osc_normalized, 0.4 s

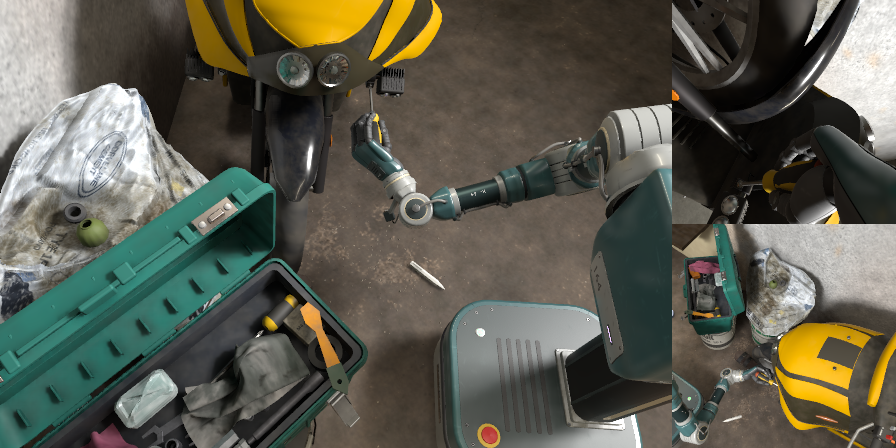R 403 -471 529, -4 -99 13, 96 0 29, 18, tips 14 28 124, 22 63 125, 4 58 123, -12 58 122, -28 60 110. Camera 434 270 1361, 3 -50 -86, -100 -6 0

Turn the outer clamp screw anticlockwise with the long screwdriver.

[0.005, -0.003, -0.003, -0.024, 0.317, 0.011, 0.94, 0.000, 0.000, 0.000, 0.000, 0.000, 0.000, 0.000, 0.000, 0.000, 0.000, 0.000, 0.000, 0.000, 0.000, 0.000]
